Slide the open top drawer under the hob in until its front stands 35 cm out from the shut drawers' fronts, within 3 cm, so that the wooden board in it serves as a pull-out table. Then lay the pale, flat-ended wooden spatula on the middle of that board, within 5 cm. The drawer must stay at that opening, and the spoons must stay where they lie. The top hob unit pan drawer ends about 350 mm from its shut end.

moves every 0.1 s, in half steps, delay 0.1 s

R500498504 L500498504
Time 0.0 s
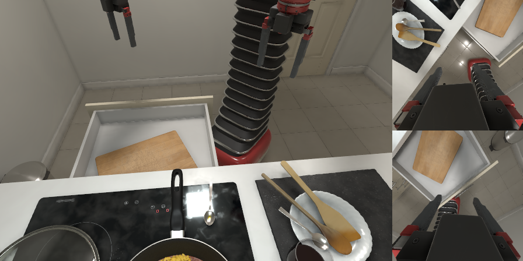C545 R435584437500600500423500564080e456517482 L548577376500600500424500564080e578515415

R500502504 L500500504
R500510504e502512496 L500510504e494510497
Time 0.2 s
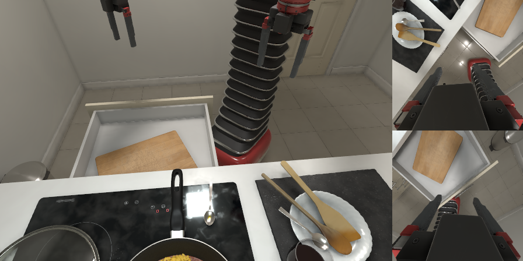C545 R435584437500600500423500564080e456517482 L548577376500600500424500564080e578515415

R503524506e500526496 L500522502e496526498
R503540506e500540496 L500538502e494538499
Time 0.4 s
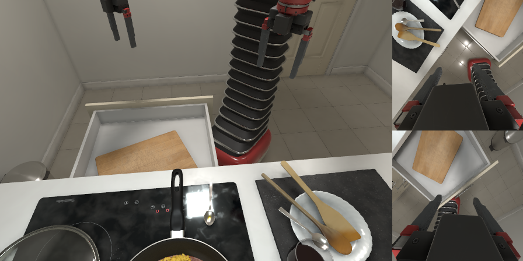C545 R435585437500600500423500564080e456517482 L548578376500600500424500564080e578515415

R500552504e500552496 L500552502e496552498
R500566504e500562496 L500566504e496562498
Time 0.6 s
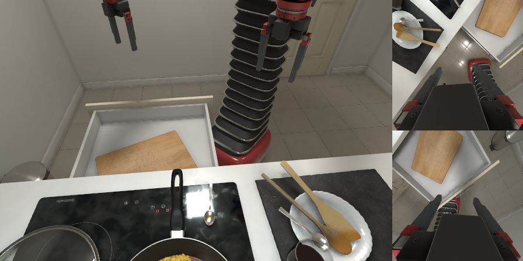C545 R435588437500600500423500564080e456520482 L548581376500600500424500564080e578518415

R500564504e500562496 L500564504e496562498
R500560504e500558496 L500558504e496558498
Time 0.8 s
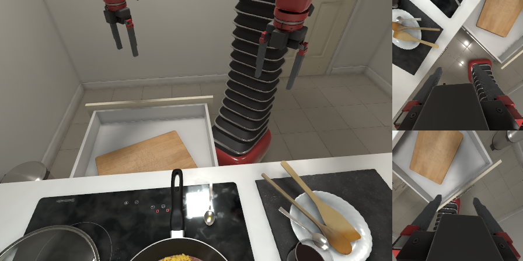C545 R435594437500600500423500564080e456525482 L548587376500600500423500564080e578523415

R500550504e500552496 L500550504e494550499
R500550504e500552496 L500550504e494550499
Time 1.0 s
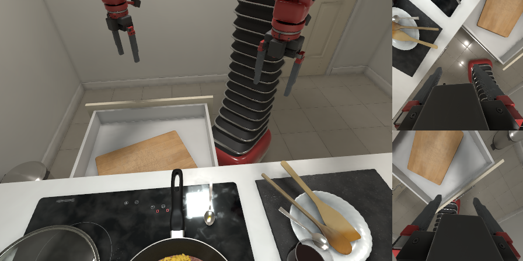C545 R435599437500600500423500564080e456530482 L548592376500600500423500564080e578528415

R500550504e500554496 L500552504e494552499
R500554504e500554496 L500554504e496556498
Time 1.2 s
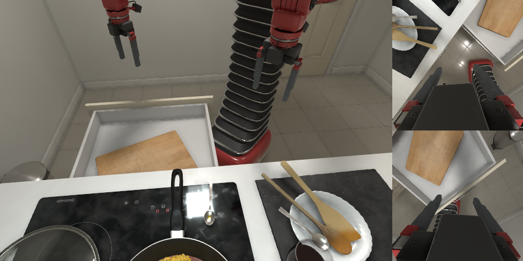C545 R435603437500600500423500564080e456534483 L548596376500600500423500564080e578532415

R500548504e500548496 L500548504e494550499
R500550504e500550496 L500550504e494552499
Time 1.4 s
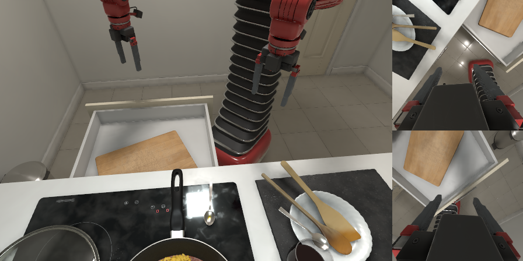C545 R435607437500600500423500564080e456539483 L548601376500600500423500564080e578536415

R500552504e500554496 L500552504e494554499
R500558504e500558496 L500556504e496562498
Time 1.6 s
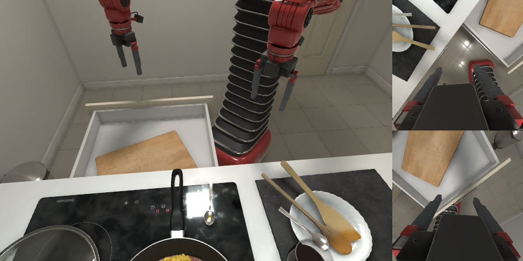C545 R435611437500600500423500564080e456543483 L548605376500600500423500564080e578540415

R500556504e500556496 L500554502e496558498
R500554504e500554496 L500554502e496558498
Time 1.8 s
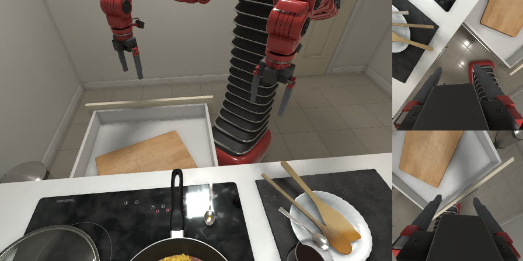C545 R435616437500600500423500564080e456548483 L548609376500600500423500564080e578545415

R502550504e502552496 L500550502e496552496
R502542504e502546496 L500542504e494546497
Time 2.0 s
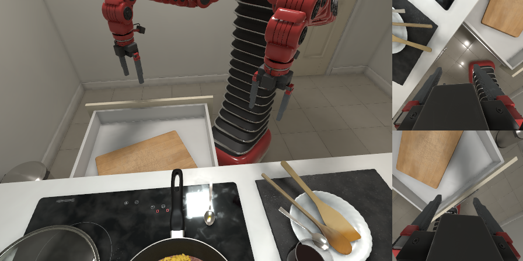C545 R435621437500600500423500564080e456552483 L548614376500600500423500564080e578550415

R500530504e502536496 L500530504e494536497
R500516504
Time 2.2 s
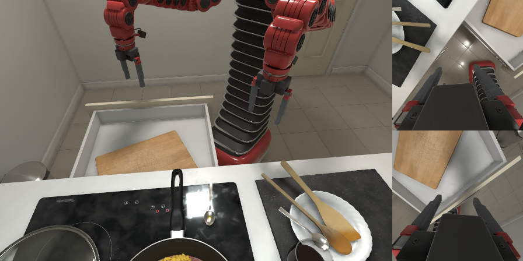C545 R435624437500600500423500564080e456556482 L548618376500600500424500564080e578554415

hold
hold
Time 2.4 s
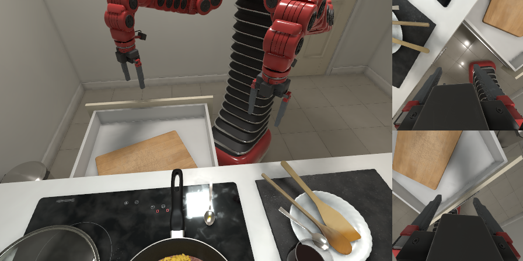C545 R435626437500600500424500564080e456559482 L548619376500600500424500564080e578557415

hold
R490518517496496502460
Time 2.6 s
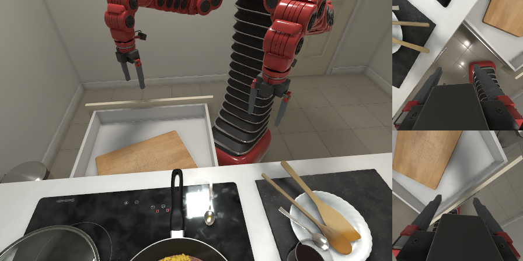C545 R435626437500600500423500564080e456559482 L548619376500600500424500564080e578557415

R479538530490490505460
R463566548485482508460
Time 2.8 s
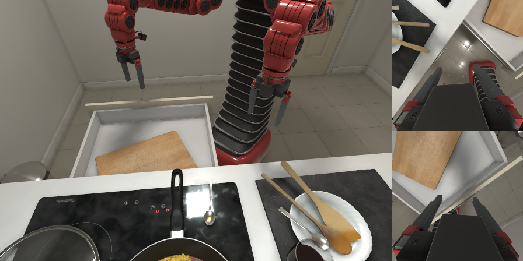C545 R434627438499600500423500564070e455560483 L548619376500600500424500564080e578557415

R455582557479478508460
R455584555477476506460
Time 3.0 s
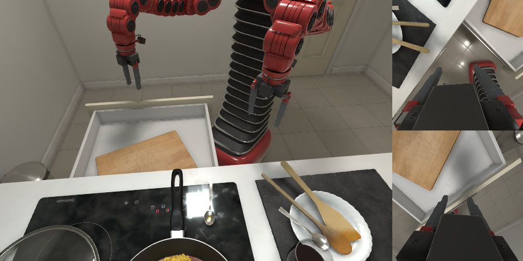C545 R431633442497600496420500560042e453566489 L548619376500600500424500564080e578557415

R456578547479480506466 L500498502
R459568532481480508500e490574565
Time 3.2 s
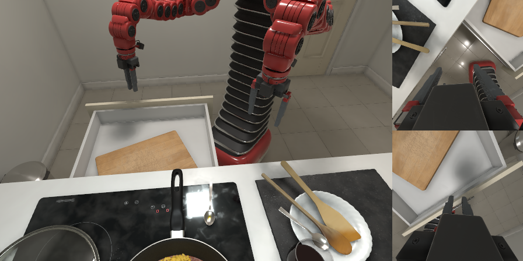C545 R427640446495599489416502554013e451574497 L548619376500600500423500564080e578557415

R469542509481480512500e511582531
R478522502485484512500e540596494
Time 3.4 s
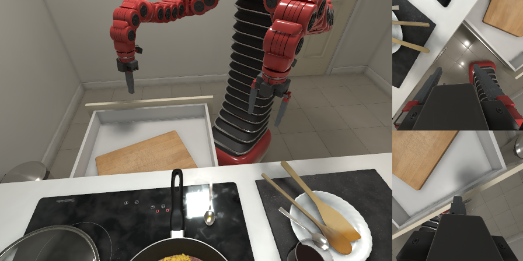C545 R424646449494599485413503550000e450580503 L548619376500600500423500564080e578557415

R490522517490496505500e560602476 L502498502
R495530529494502503500e560586474
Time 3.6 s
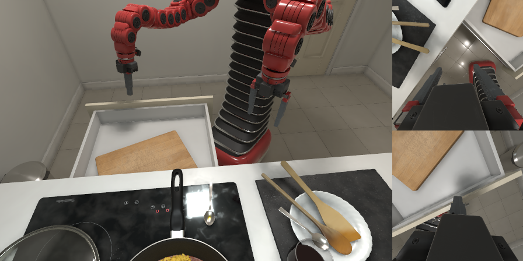C545 R422646448491597479411502545000e452587504 L548619376500600500424500564080e577557415

R497534534e550566481
R499528528498500502500e541546486
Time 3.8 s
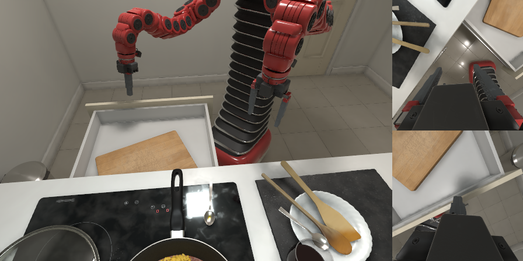C545 R421649450491597477411502546000e457595502 L548619376500600500424500564080e577557415

R498520520496498504500e533534489 L500498504
R498520516495496507500e531530491
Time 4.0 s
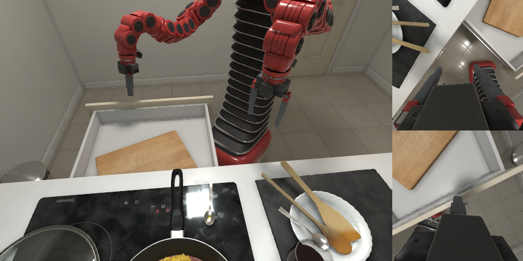C545 R421651452491597477411503546000e461599501 L548619376500600500424500564080e578557415

R495516515e529528491
R497516514495498507500e527526491
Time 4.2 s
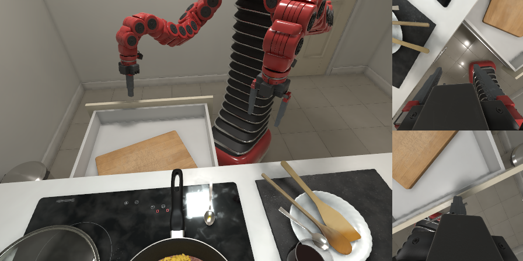C545 R421653453489596475411502545000e464601501 L548619376500600500423500564080e578557415

R498516516497498506500e527526489
R498522524491494507500e540534496
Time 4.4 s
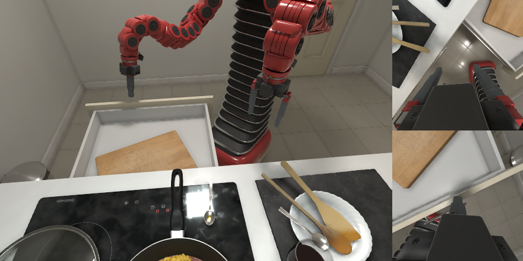C545 R421654454488596474410501544000e466603500 L548619376500600500423500564080e578557415

R503538546485490512500e562546500
R507552568479486514500e575562507
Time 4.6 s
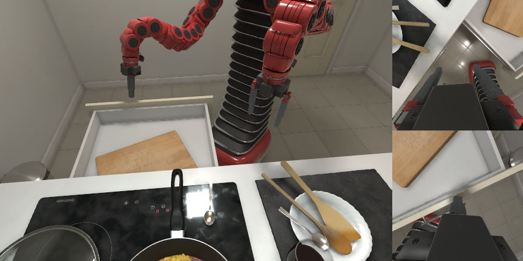C545 R420656456487595471410501543000e469605499 L548619376500600500423500564080e578557415

R519572591477482512500e569582523 Le496498496
R524582600477476510500e547602546
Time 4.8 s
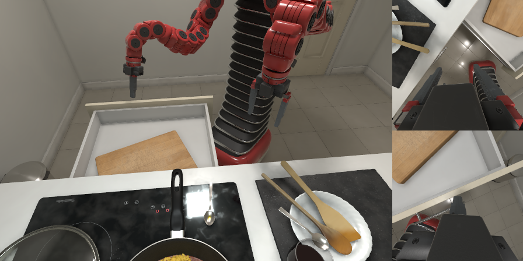C545 R421660461485592464408500539000e475609499 L548619376500600500423500564080e578557415

R527586592475472511500
R527586572477468508500
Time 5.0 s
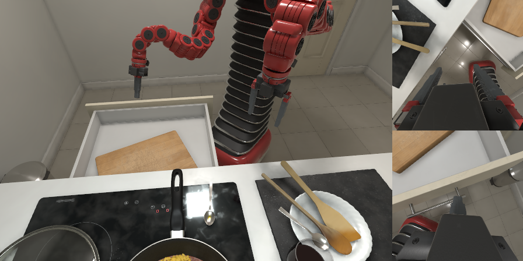C545 R423667469485588456406500533000e480617502 L548619376500600501424500564080e578557415

R526582536480472504500
R522572502484480502500
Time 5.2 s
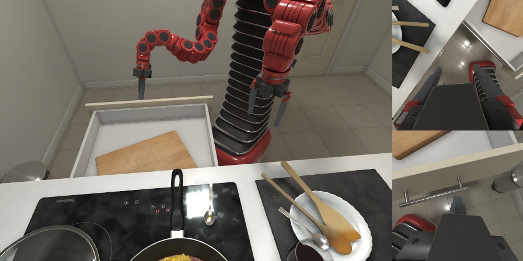C545 R425674475487585449403500524000e482625508 L548619376500600500424500564080e577557415

R516550474
R512530461e506528501
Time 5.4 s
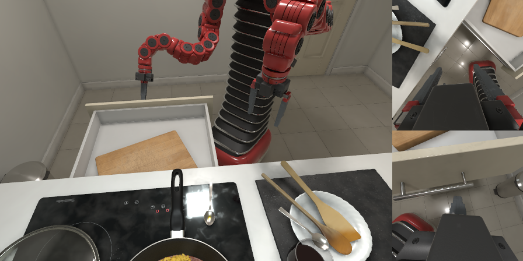C545 R427680475490583445402500519000e482630511 L548619376500600500423500564080e577557415

R507510453498498500500e503518494
R505502449e503508488
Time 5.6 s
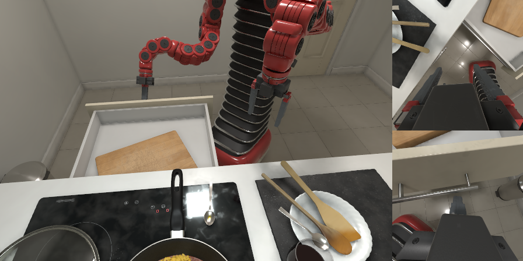C545 R428683471490582444402501518000e483632512 L548619376500600500423500564080e578557415

R506498439
R506496423 L500498502
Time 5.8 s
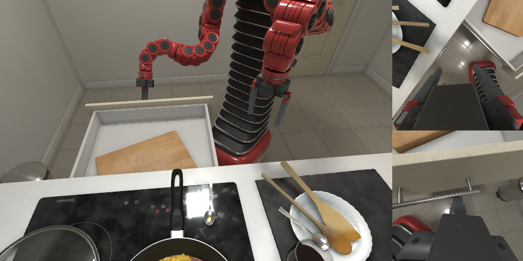C545 R428683467490582444402500518000e483633511 L548619376500600500424500564080e577557415

R509494413e498502476
R511492410
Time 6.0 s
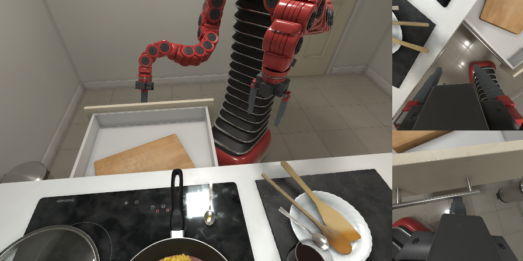C545 R428684461490582444402500518000e483633509 L548619376500600500424500564080e577557415

R513492412
R512492416
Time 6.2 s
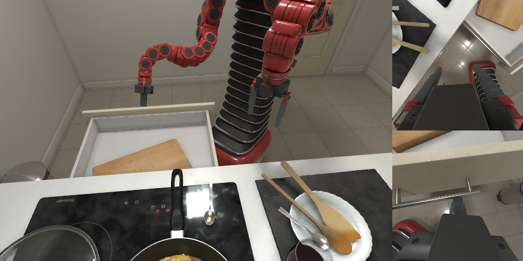C545 R429684454490583445402500517000e483633507 L548619376500600500423500564080e577557415

R509490429
R511490445
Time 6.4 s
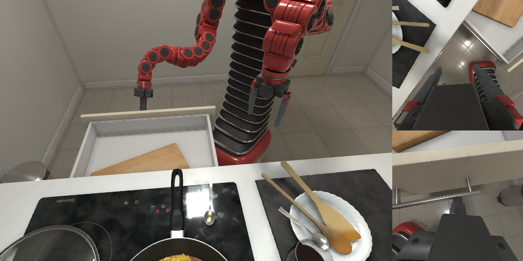C545 R429684447490583445402500517000e482633505 L548619376500600500424500564080e577557415

R507490465
hold
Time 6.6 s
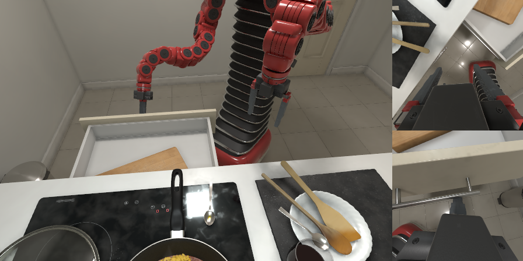C545 R430684443490583445402500518000e481632503 L548619376500600500423500564080e578557415

hold
hold
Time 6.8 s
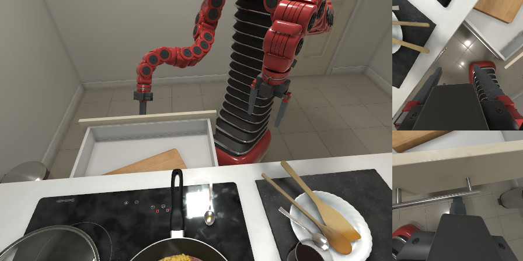C545 R430684442490582444402500518000e481632503 L548619376500600500423500564080e578557415

R502490516 L503504492494494503464
R500488536 L506510477488488503500
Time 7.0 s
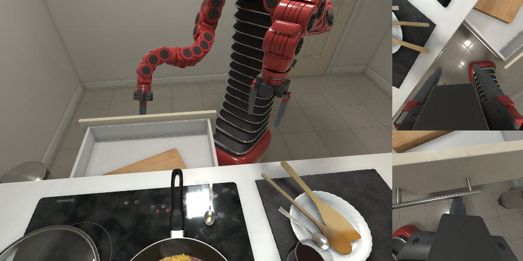C545 R430684442490582444402500518000e481632503 L548619376500600500423500564080e578557415

R498486560 L510516461482478506500
R495490575 L511520451476470504500
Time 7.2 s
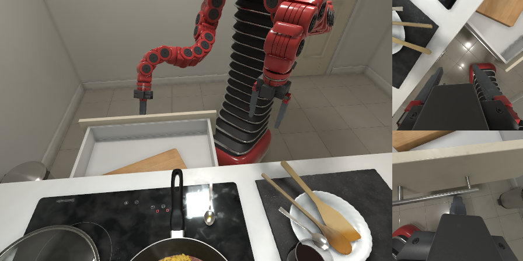C545 R430682444490582443402500517000e482632503 L549620374499600497421501561068e578558415

R492490581 L515518444474464503500
R494492581 L519512444474460499500
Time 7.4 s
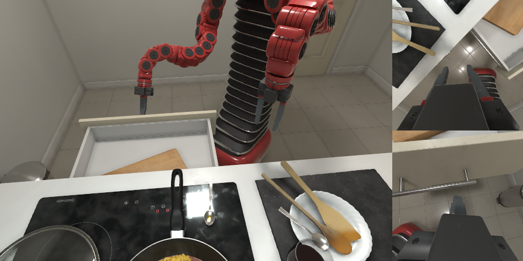C545 R430682450490582443402500518000e483632505 L549622369498600491416503554044e579559416

R491490571e496506520 L523506445474458497500e484556500
R496494557e495498515 L523504447476458496500e478562496
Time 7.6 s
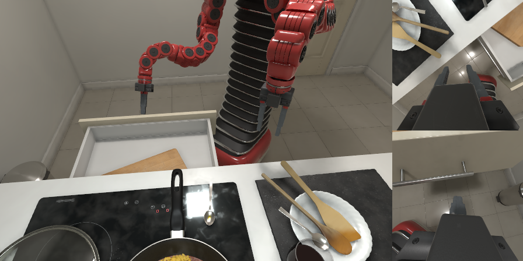C545 R429681457490581443402500518000e483633507 L551624365500599484411507544044e579559416

R495496535e495498509 L525506449476456496500e476558496
R500498518e494498505 L527508447473454495500e474538501
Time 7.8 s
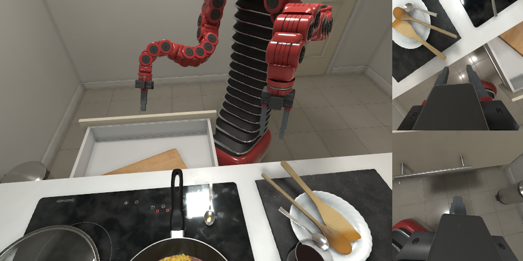C545 R429680461490581443402500518000e483633509 L553624360503597478406511534044e578564416

Re496500502 L527508453473456495500e474532505
Re496500500 L524506457471458495500e473532507
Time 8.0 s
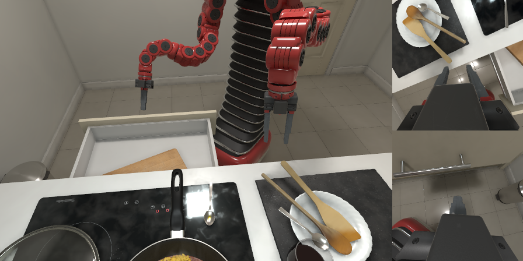C545 R429680462490582443402500517000e483633509 L555625356508596472403514520044e576568416

Re494500501 L524506459471460495500e463554512
L525508465469460495500e447576515
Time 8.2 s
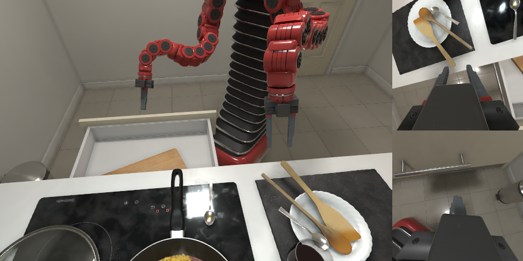C545 R429680462490582443402500517000e483633509 L557625352513593466402516508044e574570416

L527510469469462495500e432592523
L529512473468460497500e435588529
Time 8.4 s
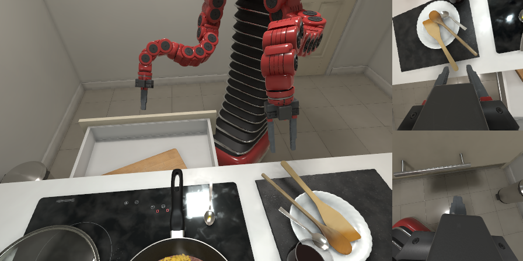C545 R429680462490582443402500517000e483633509 L559626349518590461402518496044e571575417

L532514477468462497500e434582527
L530514479465462495500e439574528
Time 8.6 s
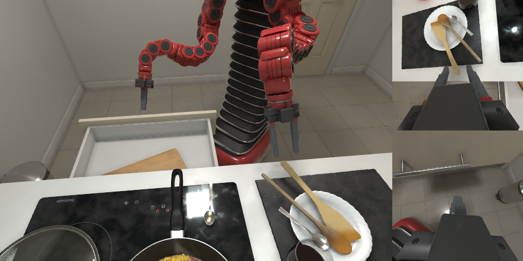C545 R429680462490582443402501517000e483633509 L560627347522587456402518487044e566583419

L528516481467464495500e436572526
L526514483469466495500e442566522
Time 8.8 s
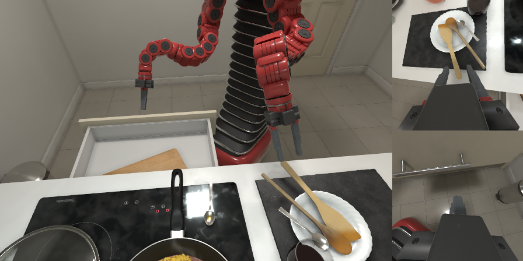C545 R429680462490582443402501517000e483633509 L563629345527583451404516475044e561589422

L521512488474474497500e449558517
L517510492480480496500e461546512
